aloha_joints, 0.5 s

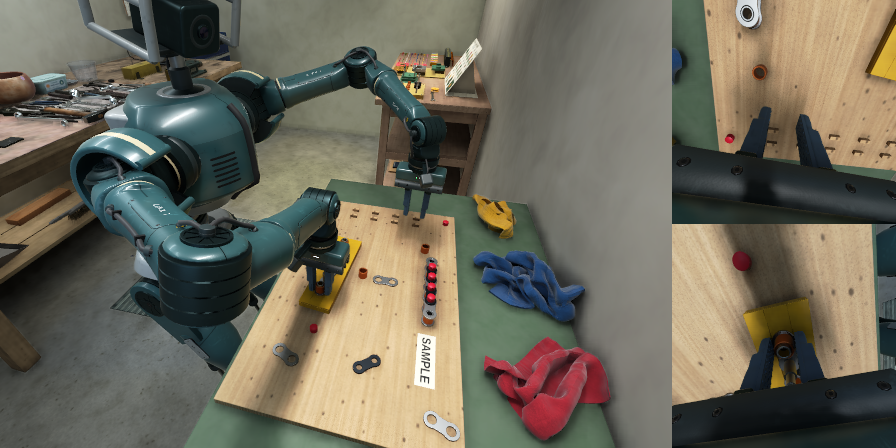R joints 100 37 -112 125 -92 73 3, 339 -116 897, -1 0 -100, -99 10 1, 26. L joints 109 27 -116 86 -71 74 -43, 516 131 963, 1 -1 -100, -99 10 -1, 31. Torso joints 382. Base. Camera 492 -609 1444, -19 78 -59, 97 24 1
[1.910, 0.463, -2.033, 1.495, -1.236, 1.295, -0.755, 0.28, 1.752, 0.641, -1.955, 2.185, -1.602, 1.268, 0.054, 0.23, 0.382, 0.000, 0.000, 0.000]

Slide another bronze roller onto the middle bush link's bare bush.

[1.891, 0.438, -2.032, 1.460, -1.238, 1.289, -0.763, 0.28, 1.796, 0.669, -1.918, 2.205, -1.539, 1.307, -0.032, 0.23, 0.382, 0.000, 0.000, 0.000]
